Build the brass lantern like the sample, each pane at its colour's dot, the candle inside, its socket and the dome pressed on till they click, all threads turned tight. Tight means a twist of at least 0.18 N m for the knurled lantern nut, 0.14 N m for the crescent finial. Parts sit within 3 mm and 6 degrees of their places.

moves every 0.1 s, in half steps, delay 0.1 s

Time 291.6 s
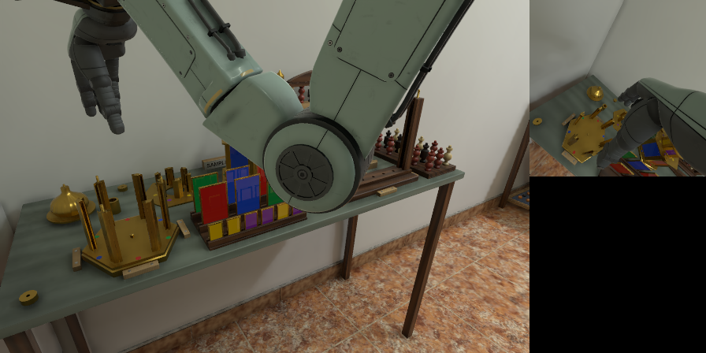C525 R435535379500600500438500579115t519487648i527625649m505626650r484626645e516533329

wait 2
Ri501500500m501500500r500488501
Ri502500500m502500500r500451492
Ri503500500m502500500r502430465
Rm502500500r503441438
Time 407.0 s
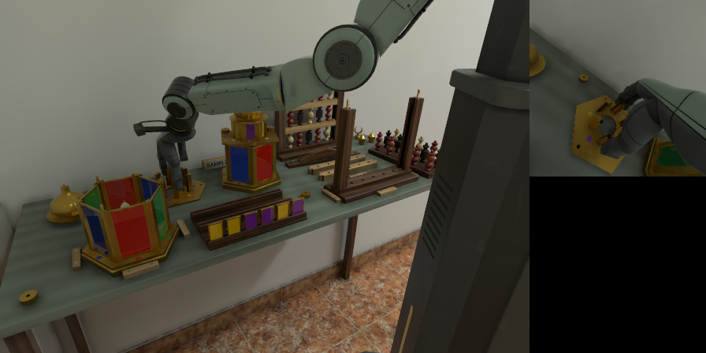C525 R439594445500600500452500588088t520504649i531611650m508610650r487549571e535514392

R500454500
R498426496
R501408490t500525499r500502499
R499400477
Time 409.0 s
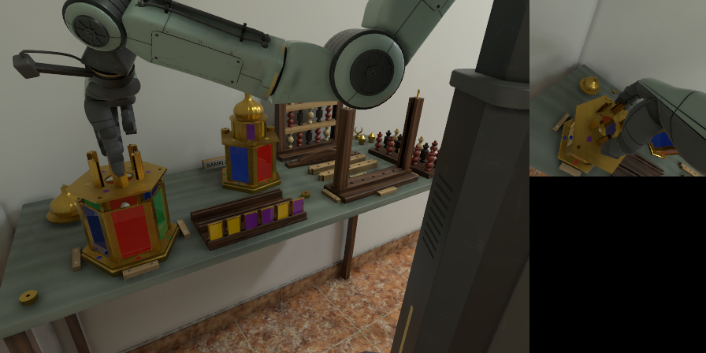C525 R432556385500600500453500588088t519504649i531611651m508610650r487552568e534516368

hold
hold
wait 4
R500500500
R500504500501500501500
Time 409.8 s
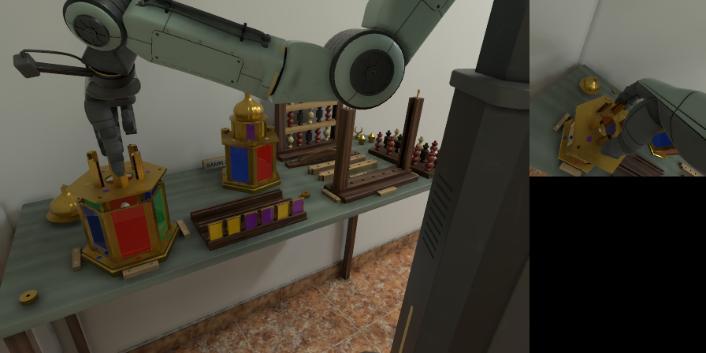C525 R432555386500600500452500588088t519504649i531611651m508610650r487552568e534516368

R500506500
R501508499
R501508499
R500508500
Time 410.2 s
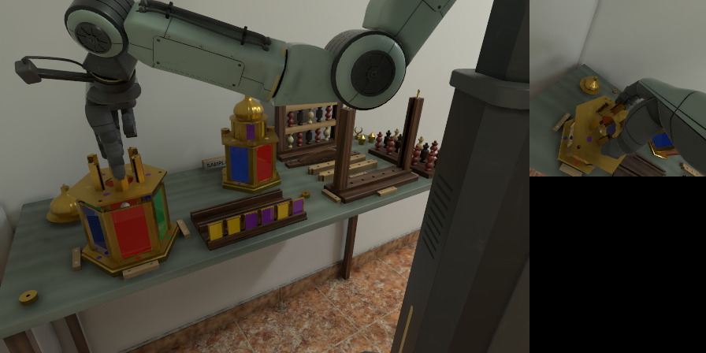C525 R432557386499600500452499588088t519504649i531611651m508610650r487552568e535516368

R500508500
R501506501
R503506500
R500506500
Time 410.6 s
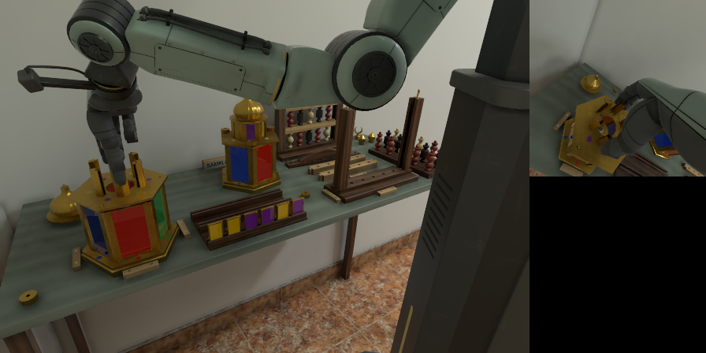C525 R432560386500600500452499588088t519504649i531611651m508610650r487552568e535516368

R500504500
R500500500
hold
Ri497487500m501486499
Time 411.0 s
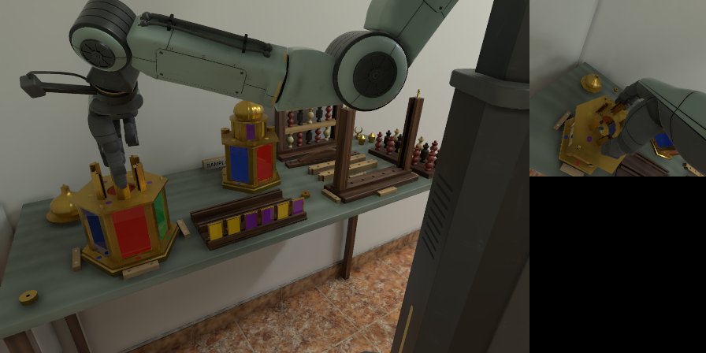C525 R432561386499600500452499588088t519504649i531611651m508610650r487552568e536516368

hold
R501500499t500513501i499494501m501493500
R501502499t500501500i501500500m499500500
Rt500499500i501501500m500501500
R501502501
Ri500501500m500501500
Rt500499500m500501500
R500490500t500495500i500505500m500505500r500500501
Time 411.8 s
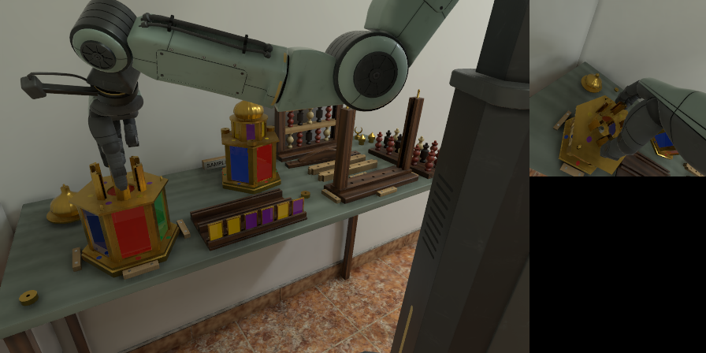C525 R432562386499600500452499588092t519501649i532613650m507612650r487552568e536516368

R500472500t500489500i499509500m500509500r500498505
R500460500i499508500r500497508
R501462499r500497508
R501474499i500499500m501501500r500499506
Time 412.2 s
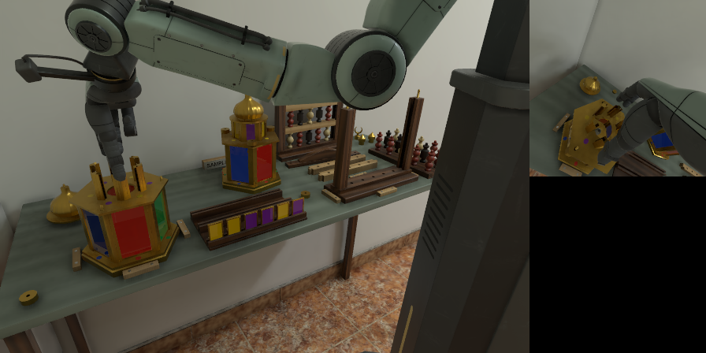C525 R432556386499600500452499588112t519491649i531623650m508621650r487549574e535516368

R500488500r500500504
hold
hold
hold
Ri500505498m500499500
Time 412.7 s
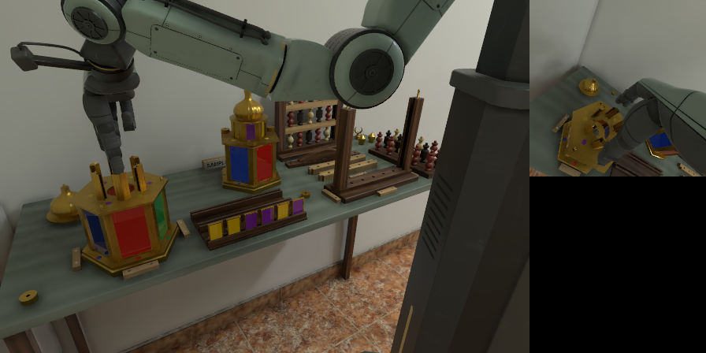C525 R432553386499600500452499588109t519491649i531617652m508621650r487549579e534515368

Rt500499500i497506498m499483499
Rt500498499i493507497m498450482
Rt500497499i492508497m499437454
Ri492507497m500455446
Ri496506498m502482461
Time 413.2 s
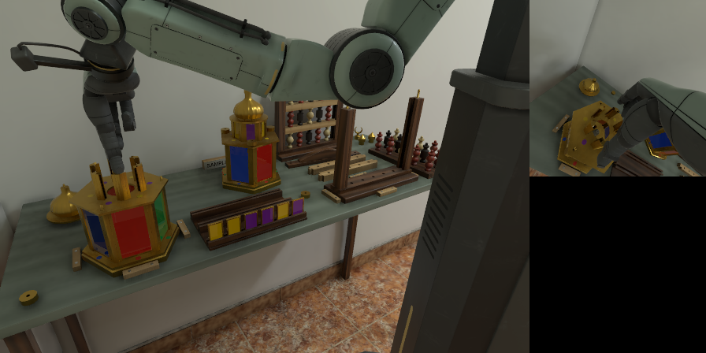C525 R432553386499600500452499588087t519488648i524619651m506570630r487549579e534515368

hold
Rm500499495
Rm500500498
R506496503t500508501i499497501
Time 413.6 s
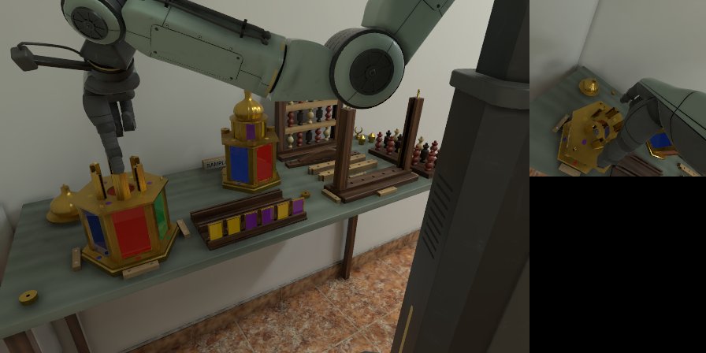C525 R432553386499600500452499588082t519487647i520625648m508552590r487549579e534515368

R517490508t500511501i499493501
R533492514t500513501i500490502
R547504519t500511500i500490500
R560516523t500511500i500491500
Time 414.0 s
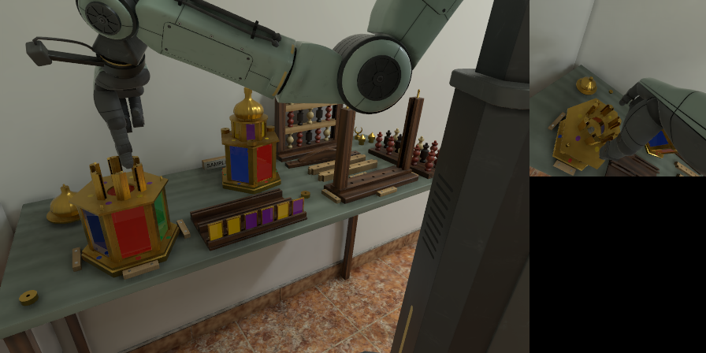C525 R437552388499600500452499588065t520500649i519616650m508553590r487549579e537517369

R567524524t500511500i500490500
R572530523t500511500i500490500
R574532520t500511500i500489500
R574534517t500510500i500490500
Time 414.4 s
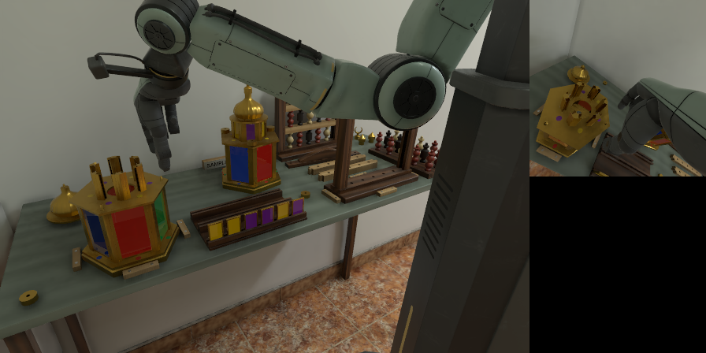C525 R452558393499600500452499588045t519514649i519603650m508553590r487549579e551524371

R574536514t500509500i500490500
R576536513t500508500i500489500
R574536511t500509500i500489500
R574538508t500509500i501489500
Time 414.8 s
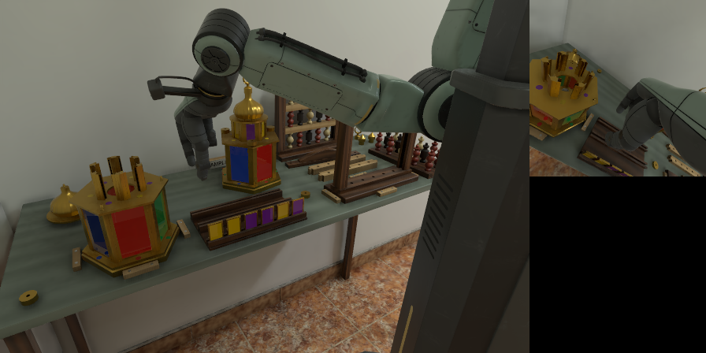C525 R469565396499600500452499588027t519525649i519590650m508553590r487549579e569529373

R574540506t500510500i501489500
R571540506499500499500t500499500i500498500
R568540503t501506498i501492498m500500499r500500499
R561538502t500501500i500498500m499500500r500500501
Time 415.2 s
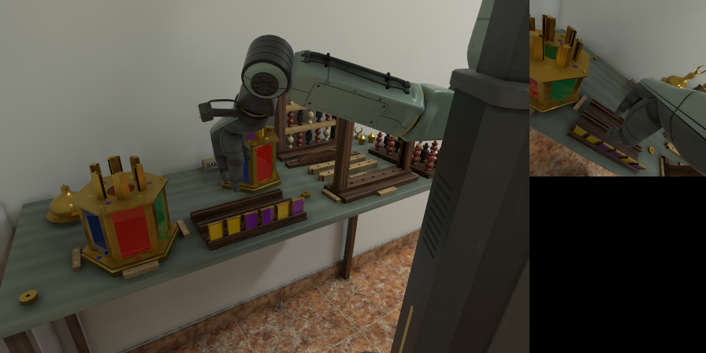C525 R485574397499600500452500588015t519532649i520580650m508553590r487549579e586531373

R551536501t500504500i500497500m499500500
R535532500i500499501m500500501
R523528499t500505499i500494499m501500500r500500499
R511518500t501515496i502485496m501500497r500500496
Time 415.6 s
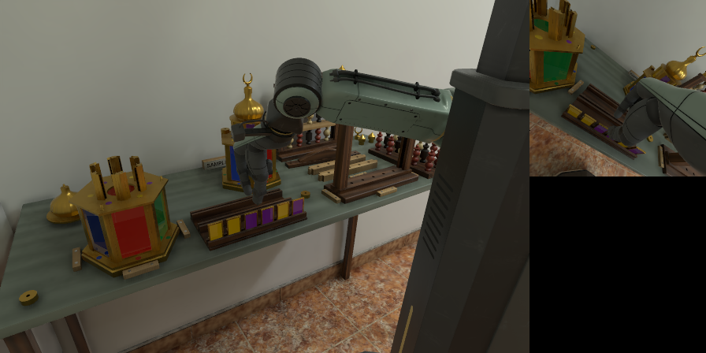C525 R495582397499600500452500588009t520536649i521576650m508552590r487549580e599531373

R503508500t500499500i500499500m500500501r500499500
Rt501505499i501496499m500500499r500500499
Rt499493502i498508502m500500502r500500502
Ri499505501
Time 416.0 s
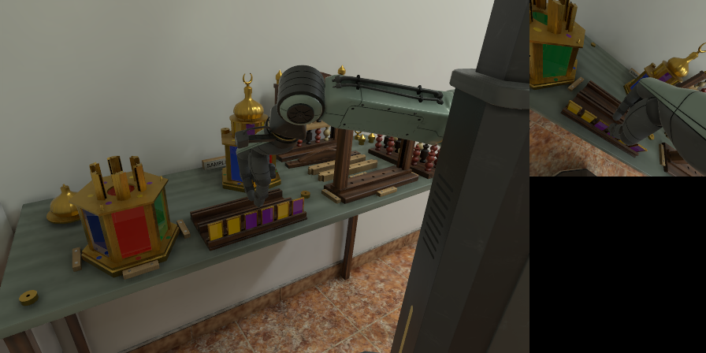C525 R496584397500600500452500588000t520542647i522569649m508552589r487548578e600531373

hold
hold
hold
R493510496
R487520493500502500500
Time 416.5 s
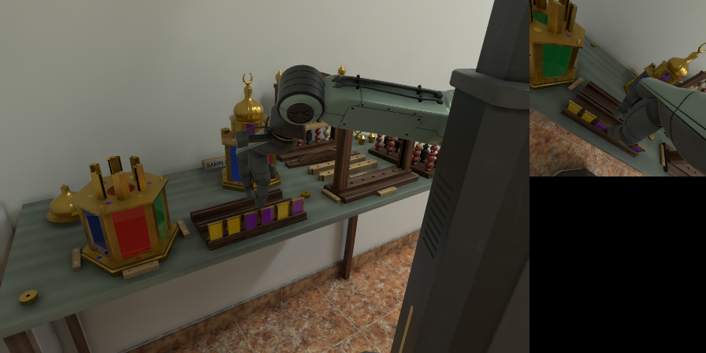C525 R496583397500600500452500588007t519538648i521574650m508552590r487549580e600531373

R487530493
R493534496
R499528499
R500520500
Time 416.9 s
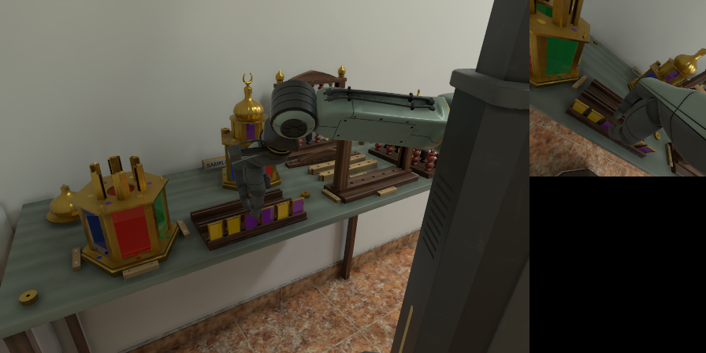C525 R493590396500600500453500588007t519538648i521574650m508552590r487549580e598531373

R500510500
hold
hold
R500500500t500503500i500498500
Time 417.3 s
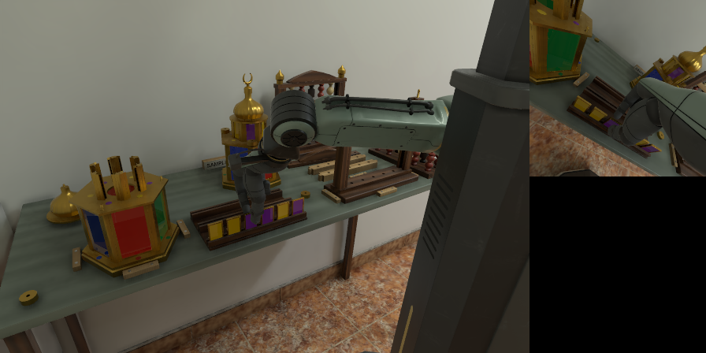C525 R493592396500600500453500588007t519538648i521574650m508552590r487549580e597531373

Rt500505500i500497500
Ri500496500
Rt500504500i500496500
Rt500504500i500496500
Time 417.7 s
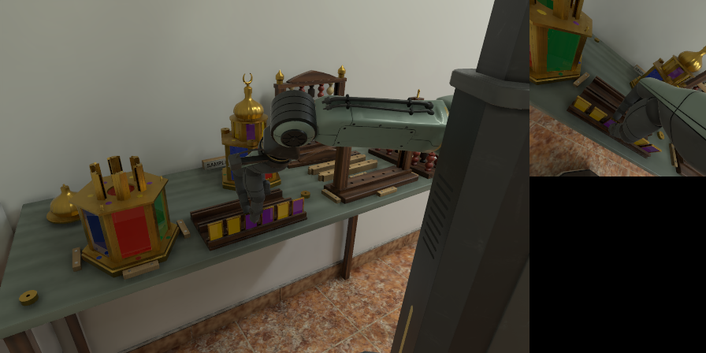C525 R493592396500600500453500588001t519542648i521571650m508552590r487549580e597531374

Rt500504500i500496500
Rt500504500i500496500
Rt500504500i500496500
Rt500501500i500499500
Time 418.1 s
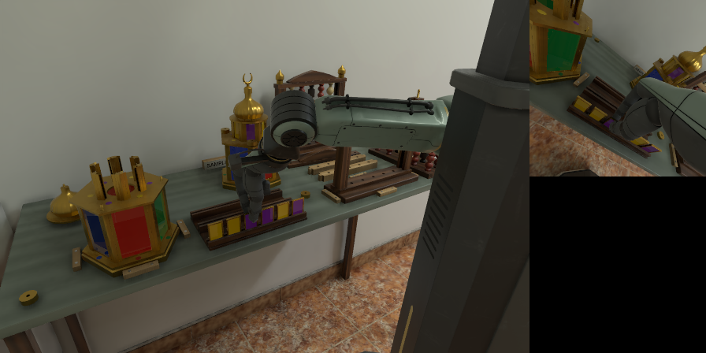C525 R493592396500600500453500588000t519546649i522567650m508552590r487549580e597531373

Rt501504498i501496498m500500498r500500499
Rt501508497i502492497m500499496r500500496
Rt501509497i502491497
Rm500500496r500500496
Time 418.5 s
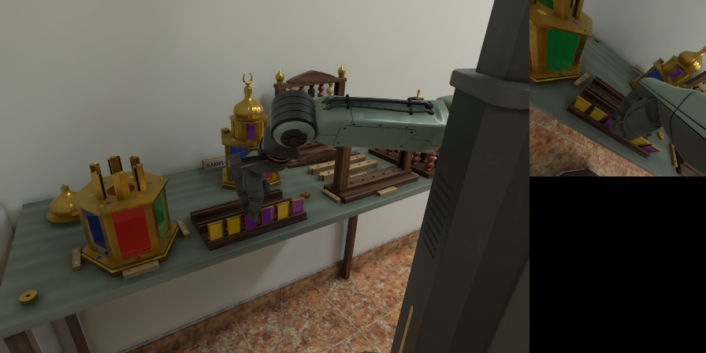C525 R493592396500600500453500588000t520547648i523566650m508552587r487549577e597531373

Ri501491497m500500496r500500497
Rt501509497m500500496r500500497
Rm500500496r500501497
hold
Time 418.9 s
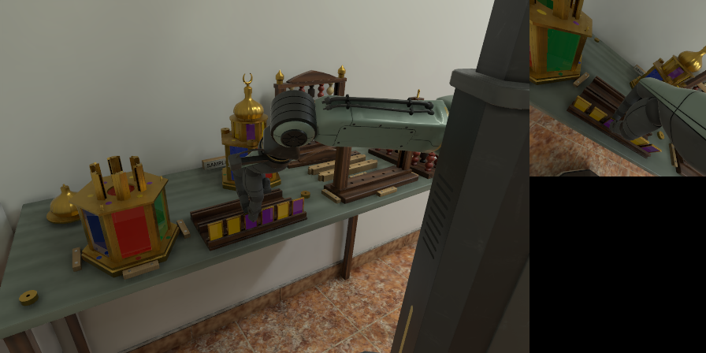C525 R493592396500600500453500588000t520547648i522565650m508552582r487549573e597531373

R500488500m500500496r500501497
R500468500
R499442499500498500500m500501497r500501497
R499422499501494499500
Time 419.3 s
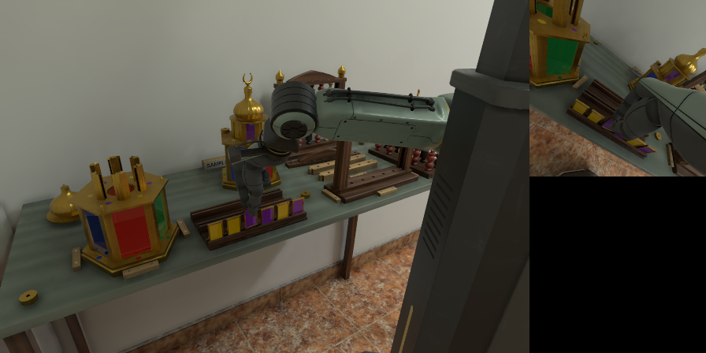C525 R493587396500600500453500588000t520547648i522565650m508552578r487550570e598531373

R493406499503490500500
R483394498501486501500m500501499r500501499
R470388497501486501500
R459392495501486499500
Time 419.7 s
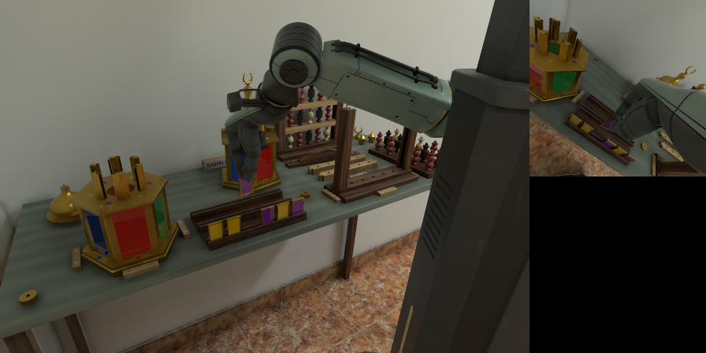C525 R490565396498600501446498584000t520547648i522565650m508554576r487551568e596531373

R440402494501486499500
R420416492501488501500
R405436488501488501500
R393456489501486501500
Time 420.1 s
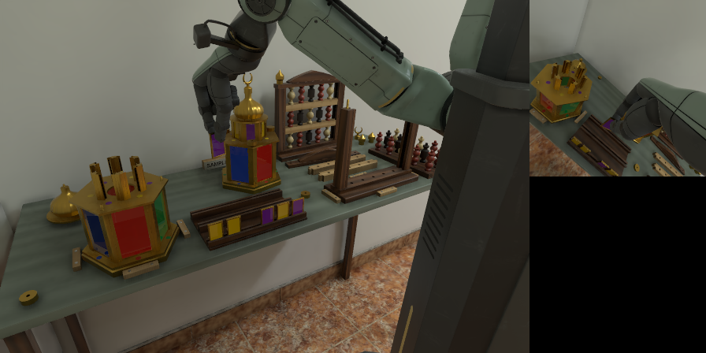C525 R476545394498600502438497578000t520547648i522565650m508554576r487552567e578531373

R386476490501486501500
R384492490500486503500
R384502490500486503500
R387510493502488504500
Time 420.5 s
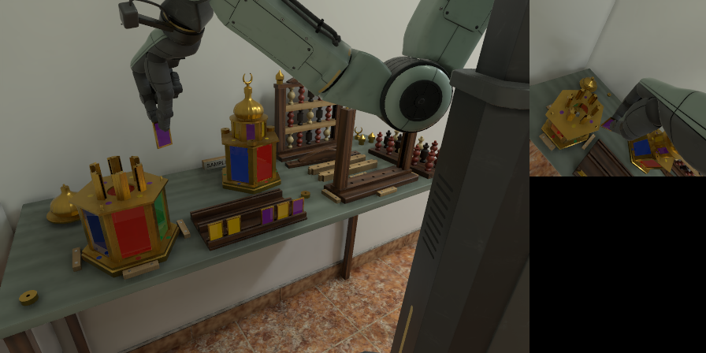C525 R450541392498600503430496571000t520547648i522565650m508554576r487552567e555526373

R395514496502488504500
R411514499502490504500
R432512503500492506500
R453512503499494504500
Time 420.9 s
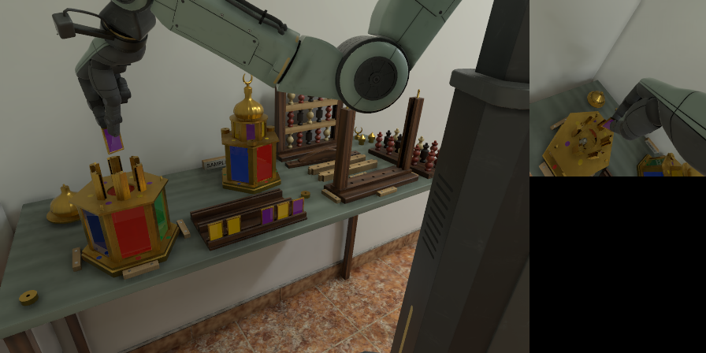C525 R429543391497600504424495565000t520547648i522565650m508554576r487552567e538518373

R475510504500496503500
R490506502500498503500
hold
hold
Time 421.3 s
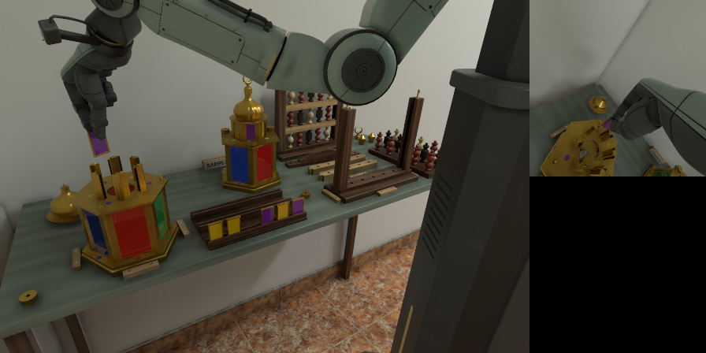C525 R423545391495600503422494563000t520547648i522565650m508554576r487552567e534516374

hold
hold
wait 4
R500502500
R500506497500498503500
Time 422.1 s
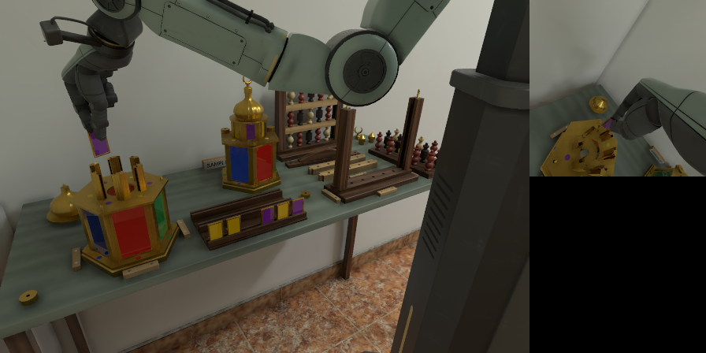C525 R423545391495600503422494563000t520547648i522565650m508554576r487552567e535516374

R500508497499496504500
R501508499
R501508501
R500510500
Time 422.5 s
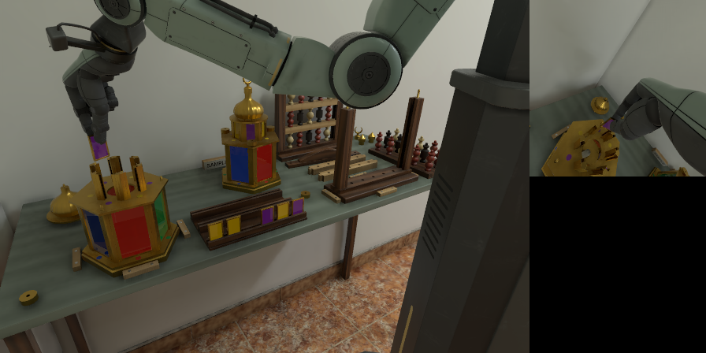C525 R423547391493600503421493561000t520547648i522565650m508554576r487552567e536517374

R500510500
R500510500
R500508500
hold
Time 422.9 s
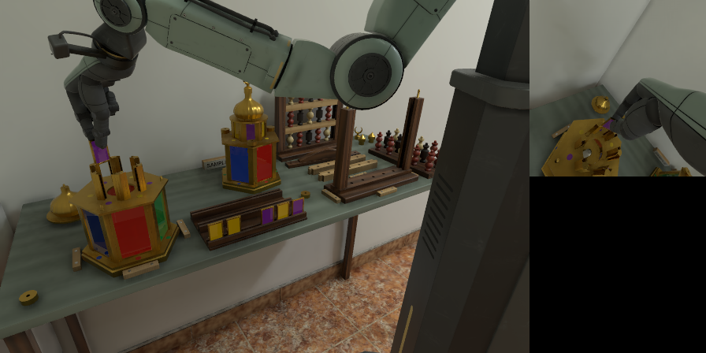C525 R423549391493600503421493561000t520547648i522565650m508554576r487552567e537517374

hold
hold
R500514500t502508498
R500530500
R503538500
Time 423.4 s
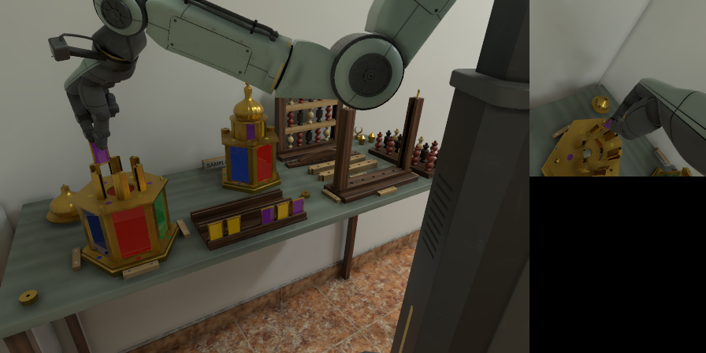C525 R423550391493600502421493561000t520547648i522565650m508554576r487552567e537517374

R503538500
R500532500
R500522500
R500512500
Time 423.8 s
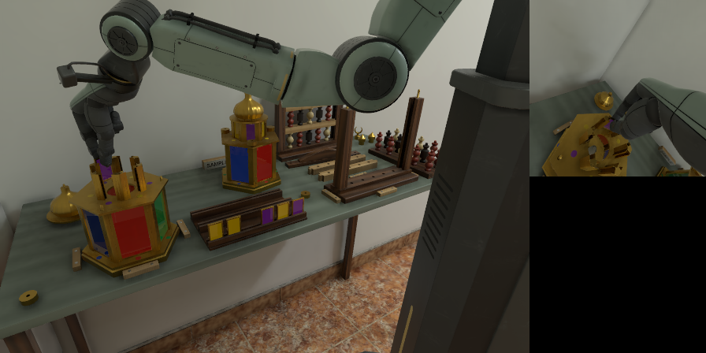C525 R423558391493600502421493561000t520547648i522565650m508554576r487552567e539518374

hold
hold
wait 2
Rt502506498i501493498
R500502500t500502499i500498499
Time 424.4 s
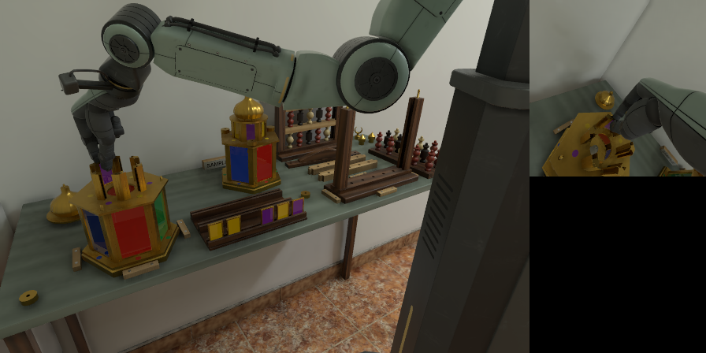C525 R423560391493600502421493561000t520547648i522565650m508554576r487552567e539518374

Rt500499500i500501500
hold
Rt500499500i500501500
R500496500t501500500i500499500
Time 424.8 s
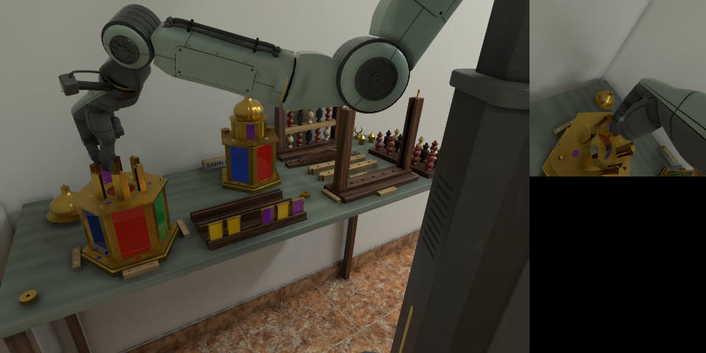C525 R423560391493600502421493561000t519546648i522567650m508554576r487552567e539518374

R500478500t501498500i500502500
R506456500t500495500i499505500m500500502r500499502
R530446497500502500500t500493500i499507500m500501505r500498506
R558452496499506499500m500500506r500499506
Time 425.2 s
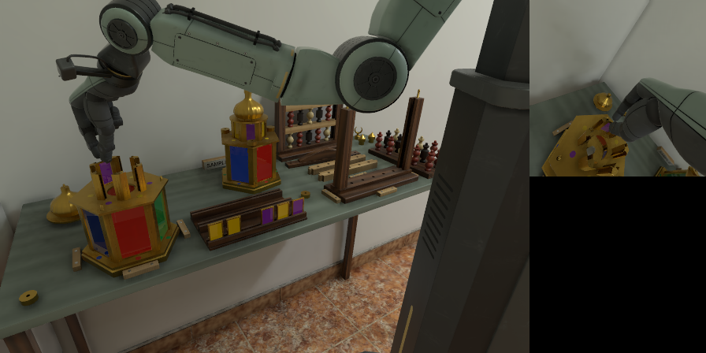C525 R424554391493600503421493562000t520542648i522570650m508554577r487551569e539518374

R585482494500512497500m500498508r500499507
R599510493498518496500m499499505r500499506
R602532493498520496500t500499500r500499505
R599544493500522494500m500500503
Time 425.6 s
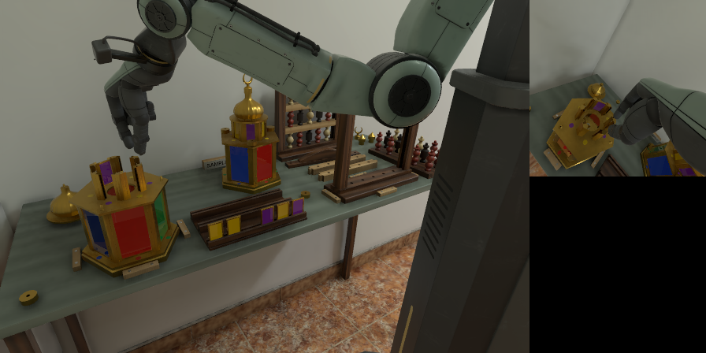C525 R443551390494600502428494569006t520538649i521574650m508553585r487549578e550524373

R595556495498522493500m500499504
R590562496497522494500m500500503
R585570497498520496500
R578574495498520496500m500500501
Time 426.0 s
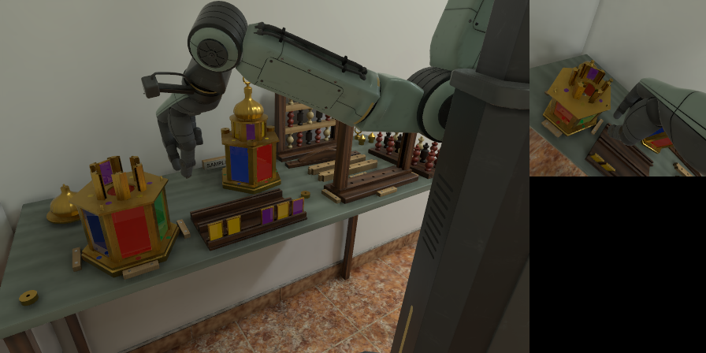C525 R464564389497600501440497580007t520538648i521574650m508552589r487549579e568529372

R564574496498520496500
R549570497497516497500
R531558499497510497500
R515542498
